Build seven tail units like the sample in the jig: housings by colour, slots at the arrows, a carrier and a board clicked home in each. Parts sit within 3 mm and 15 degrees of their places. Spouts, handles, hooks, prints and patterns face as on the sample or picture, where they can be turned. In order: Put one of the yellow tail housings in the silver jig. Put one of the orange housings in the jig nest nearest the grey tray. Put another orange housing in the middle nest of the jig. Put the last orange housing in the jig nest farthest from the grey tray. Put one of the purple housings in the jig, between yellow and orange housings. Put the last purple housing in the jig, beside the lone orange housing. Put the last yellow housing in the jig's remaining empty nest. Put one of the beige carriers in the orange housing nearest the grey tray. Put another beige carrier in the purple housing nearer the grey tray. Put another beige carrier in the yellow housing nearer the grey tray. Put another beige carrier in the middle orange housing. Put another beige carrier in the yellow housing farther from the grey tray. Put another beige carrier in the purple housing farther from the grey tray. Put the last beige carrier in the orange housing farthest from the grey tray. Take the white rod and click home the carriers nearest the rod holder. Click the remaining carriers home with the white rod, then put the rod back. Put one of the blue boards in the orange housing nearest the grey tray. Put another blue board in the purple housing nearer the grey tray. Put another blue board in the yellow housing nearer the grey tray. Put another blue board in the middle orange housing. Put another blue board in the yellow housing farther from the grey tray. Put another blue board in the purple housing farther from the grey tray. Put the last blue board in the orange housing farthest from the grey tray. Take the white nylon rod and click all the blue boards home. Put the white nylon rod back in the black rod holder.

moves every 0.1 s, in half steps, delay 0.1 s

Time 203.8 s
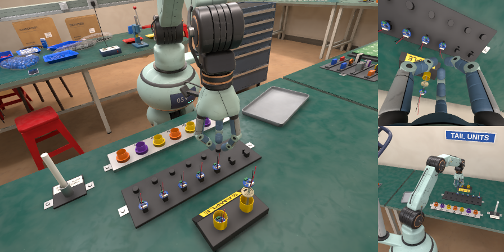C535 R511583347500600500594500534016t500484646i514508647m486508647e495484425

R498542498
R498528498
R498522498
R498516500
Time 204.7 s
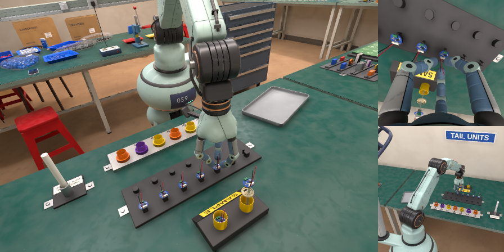C535 R510594347500600500594500534015t500484646i514508647m486508647e495490422

Rt500505500i495497500m505497500
Rt500505500i496498500m504497500
Rt500505500i496498500m504497500
Rt500505500i495498500m505497500
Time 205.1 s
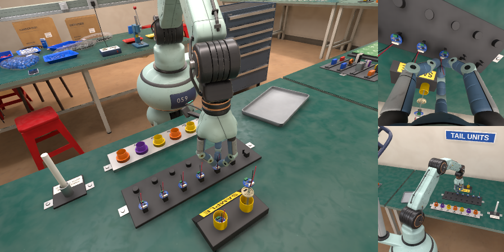C535 R510594347500600500594500534004t500490647i509505647m491505647e495490422

Rt500501499i498499499m502499499
hold
hold
hold
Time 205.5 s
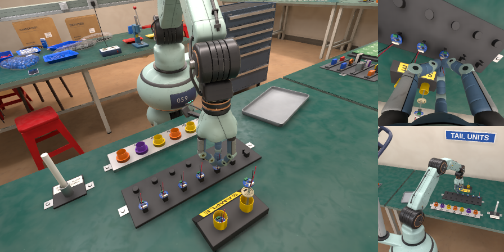C535 R510594347500600500594500534001t500492647i507504647m493504647e495489422

hold
R500484500
R500466502
R498458513
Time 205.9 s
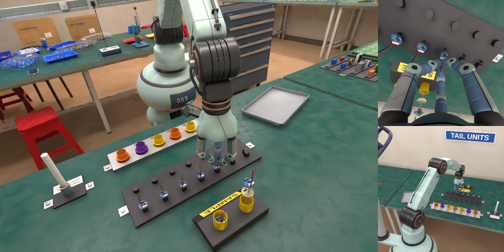C535 R510593347500600500594500534001t500492646i508504647m493504647e495489422

R493460528
R487474551498500500500
R481492574498500498500
R477502598498500498500
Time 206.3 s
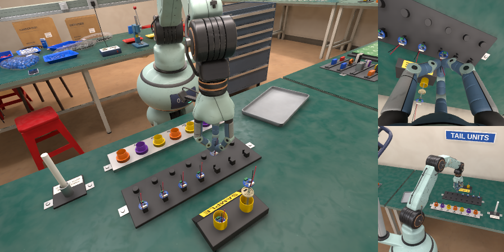C535 R508585353500600499594500534001t500492646i508504647m493504647e494480428

R473502610498500498500
R474502606498498498500
R475502592
R482502568500500500500
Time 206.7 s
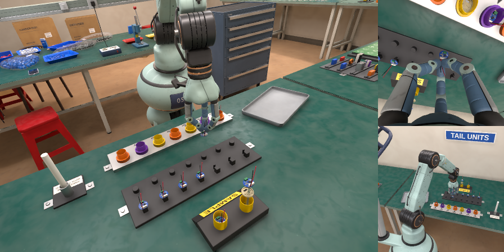C535 R502585378502600496594500534001t500492646i508504647m493504647e491464446

R488504549500500498500
R494504525
hold
hold
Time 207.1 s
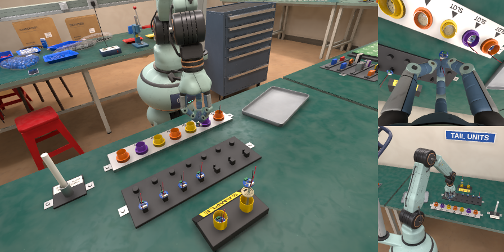C535 R500586386503600495594499535001t500492646i508504647m493504647e490462450

hold
R492500512502502500500
R482500524502506500500
R473502531502506500500
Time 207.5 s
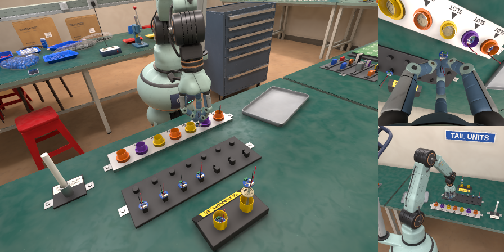C535 R500586387503600496594498534001t500492646i508504647m493504647e489461450

R470504536502504498500
R475508531502504498500
R483512521
R492518512
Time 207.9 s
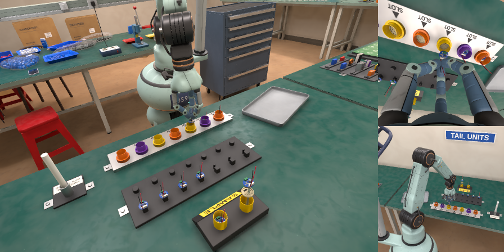C535 R494587394504600497595497530001t500492646i508504647m493504647e487459453

R497524505
R500522500
R500518498
R500510500
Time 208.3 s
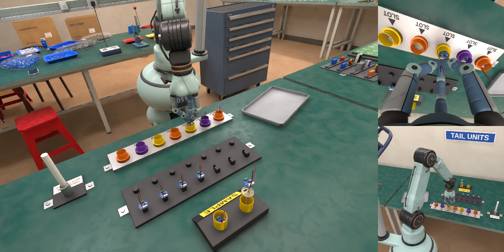C535 R493592396504600497595497530001t500492646i508504647m493504647e487461450

hold
hold
hold
R502502500
R502504500
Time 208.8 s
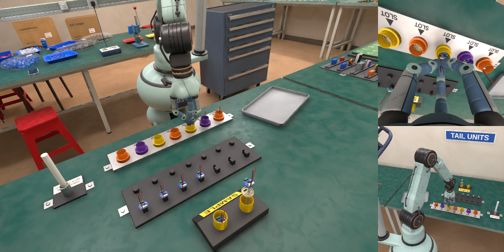C535 R493593396504600497595497530001t500492646i508504647m493504647e488461450

R500504500
R500504500
R500506500
R500506500
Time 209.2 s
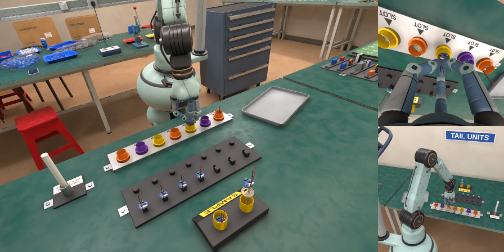C535 R493594396504600497595497530001t500492646i508504647m493504647e488462449

hold
hold
hold
Ri499499499m501500499
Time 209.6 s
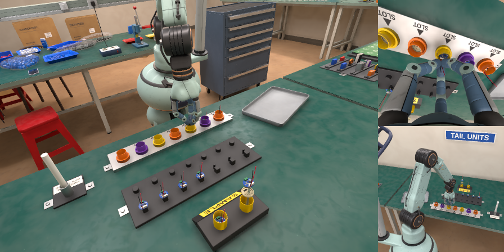C535 R493594396504600497595497530001t500492646i508504647m493504647e488462449

Rt500499500i499500500m501500500
Rt500498500i502501500m498501500
Rt500495500i504502500m496502500
Rt500495500i506503500m494503500
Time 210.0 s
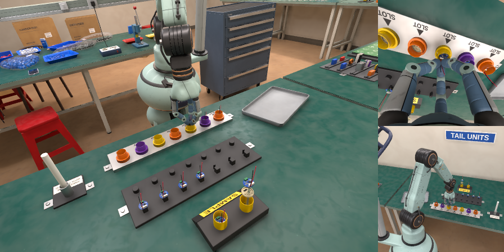C535 R493594396504600497595497530003t500490646i508505647m492505647e488462449

Rt500496500i504503500
Rm497502500
Rt500499500m499501500
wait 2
R500492500
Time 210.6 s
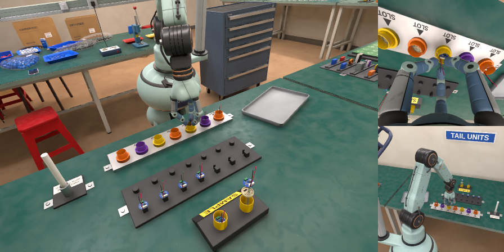C535 R493594396504600497595497530014t500486646i513508647m487508647e488462449

R500474500
R501454496t500499500i501500500
R501440492
R503448471
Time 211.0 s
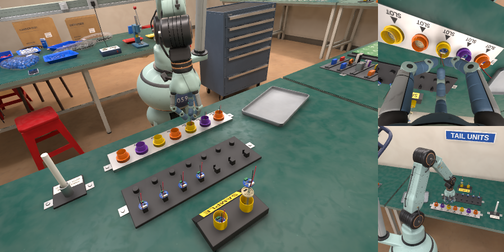C535 R493587395504600497595497530014t500485646i513508647m487508647e487460453

R506468442502498502500
R511486411
R515492388502498502500
R515490376500498502500
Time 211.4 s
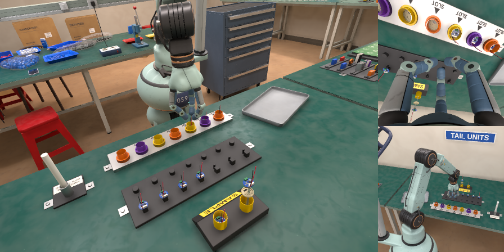C535 R495581380503600499595497531015t500485646i514508647m487508647e487461450

R516488369501496504500
R515488376
R513488388498498502500
R511490411498498502500
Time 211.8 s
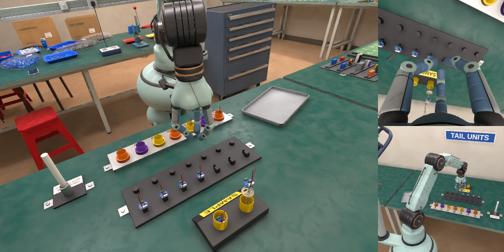C535 R498578353501600500594499533015t500485646i514508647m487508647e489475432

R509496434
R505500459
R501500484
hold
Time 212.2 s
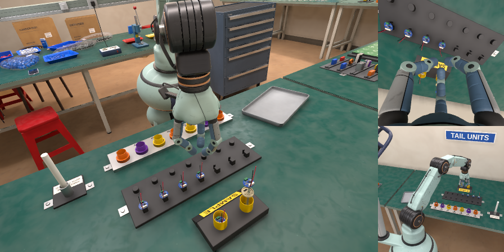C535 R499577341500600500594500534015t500485646i514508647m487508647e490486422

hold
R500538500
R500574500
R500570498
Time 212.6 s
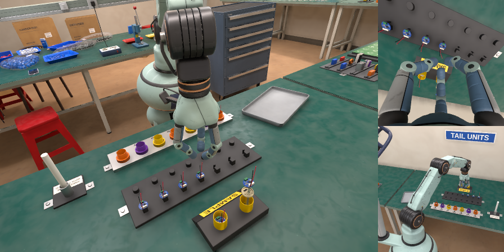C535 R499583341500600500594500534015t500485646i514508647m487508647e490487422

R500544498
R498530500
R498522500
R498514498
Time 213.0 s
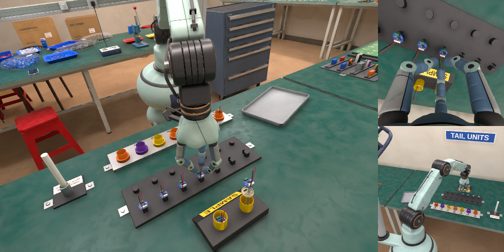C535 R499593340500600500594500534015t500485646i514508647m487508647e490493418

R500508498
R500504500
hold
hold
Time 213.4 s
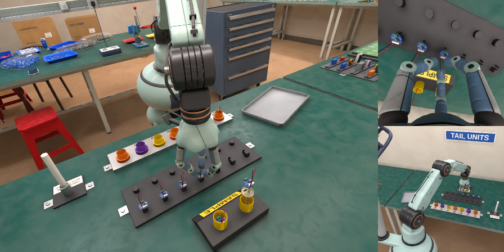C535 R499594340500600500594500534015t500485646i514508647m487508647e490493418

Rt500504500i495498500m504498500
hold
Rt500504500i495497500m505497500
Rt500504501i495497500m505497500
Rt500504501i495497500m505497500
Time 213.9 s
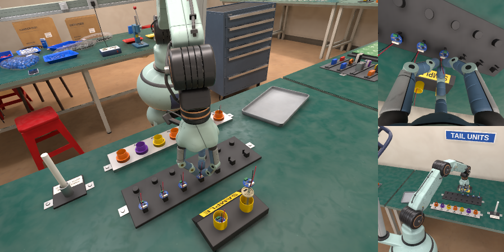C535 R499594340500600500594500534007t500488646i510506647m490506647e490493418

Rt500505500i495497500m505497500
Rt500502499i498499499m502499499
Ri498499498m502499498
hold
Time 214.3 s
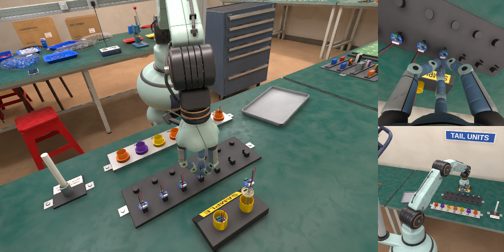C535 R499594340500600500594500534000t500492647i507504648m493504648e490493418

hold
hold
R500484500
R498468502
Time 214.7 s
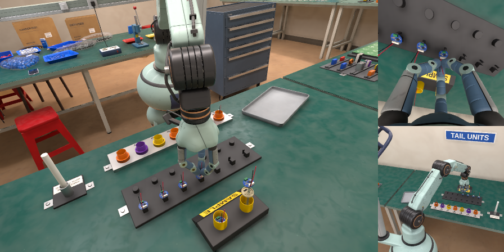C535 R499594340500600500594500534001t500491647i507504647m493504647e490493418

R496458511
R492458524500502500500
R484474549498504500500
R476492573498504498500
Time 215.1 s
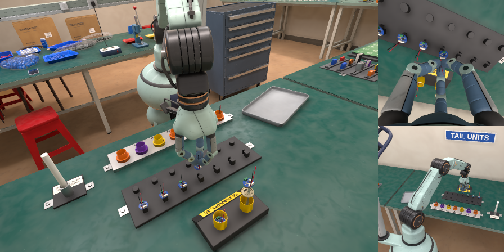C535 R498586343500600499594500533001t500491647i507504647m493504647e489487422

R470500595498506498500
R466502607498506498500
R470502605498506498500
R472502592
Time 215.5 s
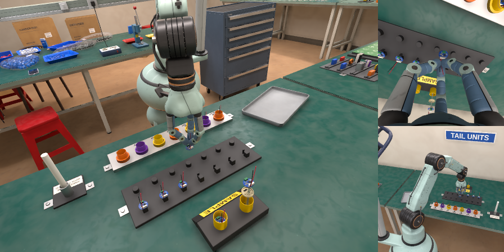C535 R492585362501600497596500529001t500491647i507504647m493504647e487472435

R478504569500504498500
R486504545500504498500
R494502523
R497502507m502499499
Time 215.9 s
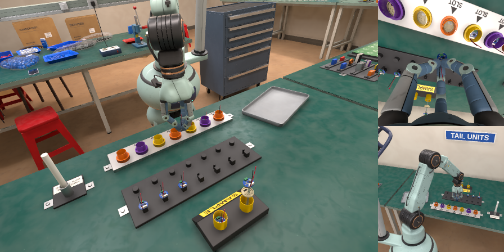C535 R487586378503600495597499526000t500491647i506504647m493504647e485464445

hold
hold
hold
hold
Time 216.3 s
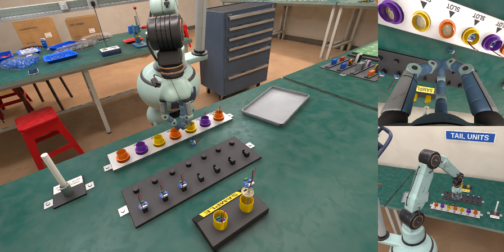C535 R487586378503600495597499526000t500491647i506504646m494504646e485464445

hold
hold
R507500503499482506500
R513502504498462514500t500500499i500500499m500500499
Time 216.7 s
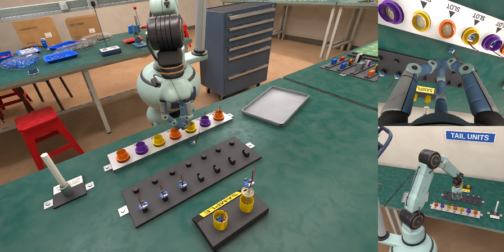C535 R487586378503600495597499526000t500491647i507504647m493504647e485464445

R519506507499448518500t500496500i503502500m497502500
R524508510501438520500t500494500i506504500m494503500
R530508511504432522500t500494500i506504500m494503500
R535508512506426525500
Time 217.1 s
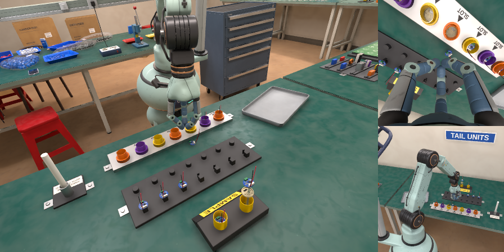C535 R490587380492600494580510559006t500488647i509505646m491506646e489464446

R537508514511426527500
R537510516513426526500
R535510514514430524500
R528508511514438524500
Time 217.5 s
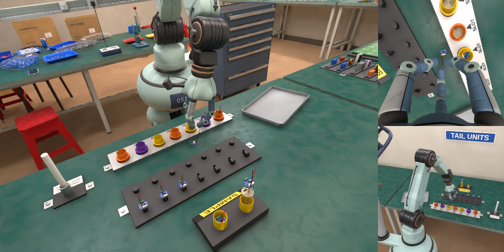C535 R498589383477597492534515593015t500484646i513508646m487508646e495466446

R522508508514446520500
R515508505513458516500
R509506503508476509500
hold
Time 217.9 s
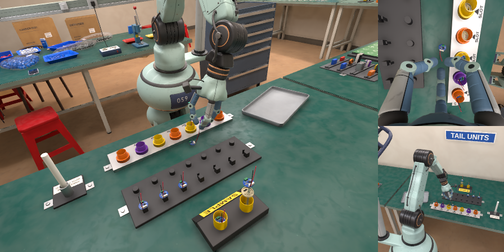C535 R502590385466593491491507599015t500484646i513508646m487508646e501468445

hold
hold
R493512497500502500500
R487526496498502502500
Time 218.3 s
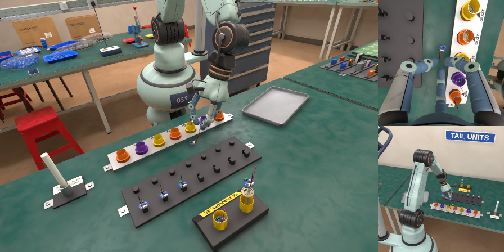C535 R502591385465593490488505599015t500484646i513508646m487508646e501468444

R487532494498502502500
R489532496
R491526495
R491522495
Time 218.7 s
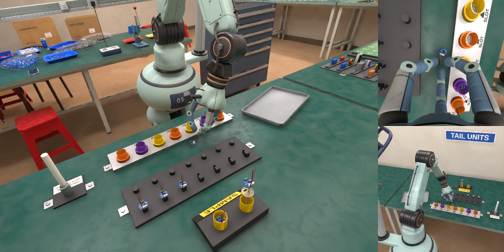C535 R500597384464593490489506599015t500484646i513508646m487508646e502471441

R495514497
R498508498
hold
hold
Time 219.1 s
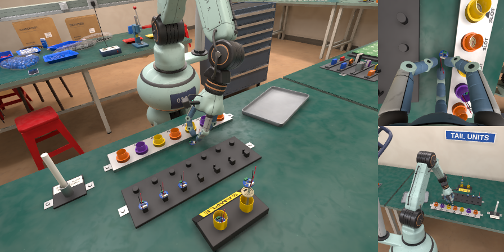C535 R499600383464593490489506599015t500484646i513508646m487508646e502473439

R500500500t500504500i497498500m504498500
hold
Rt500504500i497498500m504498500
Rt500504500i496498500m504497500
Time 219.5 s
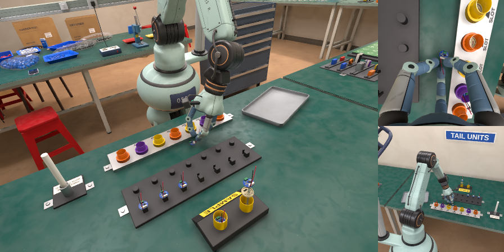C535 R499600383464593490489506599008t500488646i511507646m490506647e502473438

Rt500504500i496498500m504497500
Rt500504500i496498500m504497500
Rt500504500i496497500m505498500
Rt500501500i500499500m501500500
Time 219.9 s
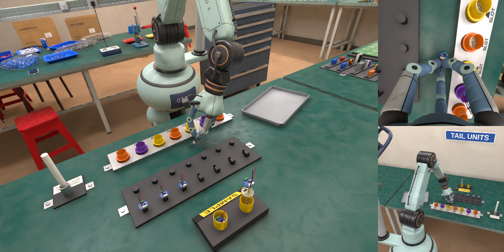C535 R499600383464593490489506599001t500492647i508505647m493504647e502473438

Ri499499498m502499498
Rt500500499i498499498
hold
Rm501500499
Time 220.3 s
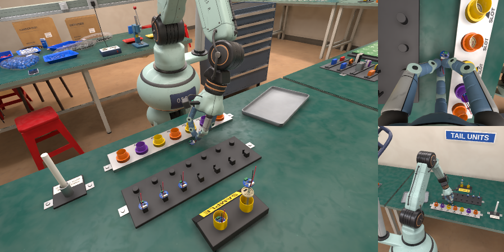C535 R499600383464593490489506599001t500492647i508505646m493503646e502473438

Ri498500500
R500498500
R500484500
R500470500
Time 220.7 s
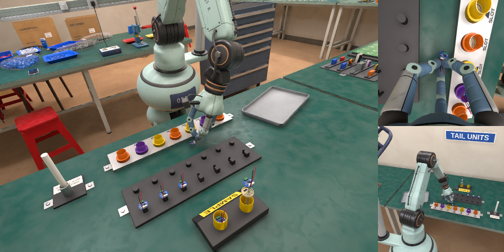C535 R499600383464593490489506599001t500492646i508505647m493504646e502473439

R498460500498506498500i499499499
R496456499495516495500
R489468496492530489500
R483482493489542484500
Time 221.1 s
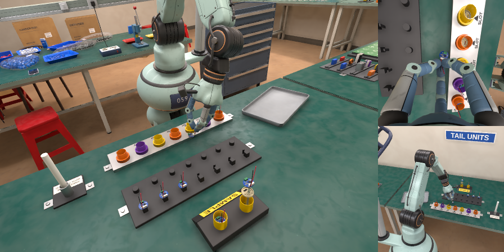C535 R498591383466593491497509600001t500492646i508505647m493504646e500469443

R478488492486552480500
R476490492486560478500
R476490490488566476500
R474488490490568475500
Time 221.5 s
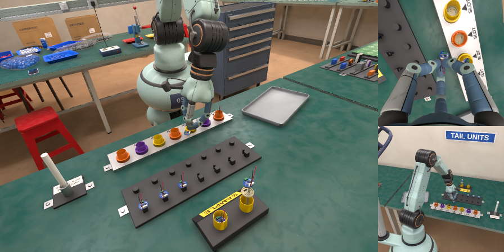C535 R494589381477597493539516591001t500492646i508505647m493504646e495466445

R476488490492570477500
R478490492494568479500
R483492493496562478500
R485494495499558480500
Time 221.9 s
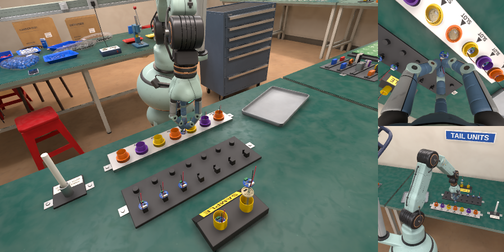C535 R489587379491600496581510558001t500492646i508505647m493504646e489465445

R487496496501550484500
R489498498502540487500
R494500499501524494500
hold
